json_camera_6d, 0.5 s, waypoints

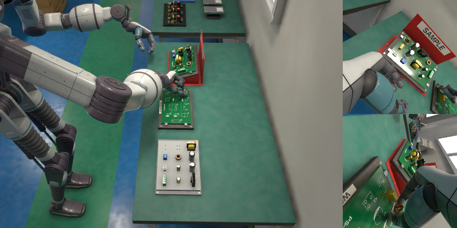R 62 -117 1591, 70 47 53, 2 -76 65, 11, tips 22 36 153, 23 78 155, 9 56 78. L -132 -353 1734, 23 92 -30, -79 0 -61, 30, tips 21 -33 153, 30 -83 154, 6 -83 154. Base. Camera 1122, 1 -69 -73
{"right": {"position": [0.062, -0.117, 1.591], "rotation": [-0.710, 0.447, 0.544, 0.020, -0.759, 0.650], "gripper": 0.011, "thumb": [0.022, 0.036, 0.153], "index": [0.023, 0.078, 0.155], "middle": [0.009, 0.056, 0.078]}, "left": {"position": [-0.132, -0.353, 1.734], "rotation": [0.568, -0.383, -0.729, -0.790, -0.003, -0.614], "gripper": 0.030, "thumb": [0.021, -0.033, 0.153], "index": [0.030, -0.083, 0.154], "middle": [0.006, -0.083, 0.154]}, "base": [0.000, 0.000, 0.000]}

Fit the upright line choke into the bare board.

{"right": {"position": [0.062, -0.117, 1.591], "rotation": [-0.710, 0.447, 0.544, 0.020, -0.759, 0.651], "gripper": 0.018, "thumb": [0.021, 0.029, 0.153], "index": [0.022, 0.085, 0.155], "middle": [0.009, 0.056, 0.080]}, "left": {"position": [-0.132, -0.353, 1.734], "rotation": [0.568, -0.383, -0.729, -0.790, -0.003, -0.614], "gripper": 0.030, "thumb": [0.021, -0.033, 0.153], "index": [0.030, -0.083, 0.155], "middle": [0.006, -0.084, 0.154]}, "base": [0.000, 0.000, 0.000]}
